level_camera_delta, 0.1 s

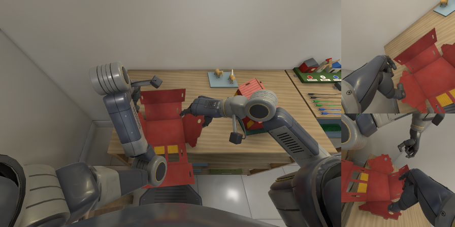R 88 465 263, -20 97 15, -90 -24 36, 58, tips 15 -3 125, 15 96 126, 6 43 74, -10 41 66, -22 39 60. L -128 438 319, 1 99 -12, 7 -12 -99, 28, tips 16 -17 107, 16 -77 108, 6 -44 74, -10 -40 66, -22 -39 60. Base. Head 0 58. Camera 1509, 0 85 53, 100 0 0

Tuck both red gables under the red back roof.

R515483506495506505499i500500500m500500499r500500500l500500499 L500500500500500500501t500500500i500500500m500500501r500500500l500500500 B500500500 E500500
